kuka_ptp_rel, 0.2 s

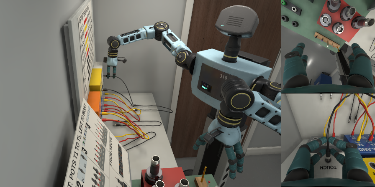R joints 28 115 -44 93 111 -72 -74, 340 -606 1062, 7 -4 -100, 51 86 0, 0, tips 19 -9 130, 19 7 129, -19 12 131, -19 -12 131. L joints 91 53 -65 97 -86 116 -46, 472 269 1175, 0 0 -100, 0 -100 0, 112, tips 19 66 131, 19 -66 131, -19 -66 131, -19 66 131. Torso joints 759. Base. Camera 952 484 1646, -54 -68 -49, -80 60 5

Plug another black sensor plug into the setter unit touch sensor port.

R: PTP_REL {A1 -0.59, A2 -0.99, A3 1.01, A4 -1.09, A5 -0.52, A6 -0.59, A7 -0.04}
L: PTP_REL {A1 0.01, A2 -0.18, A3 -0.07, A4 -0.23, A5 -0.09, A6 -0.01, A7 -0.07}
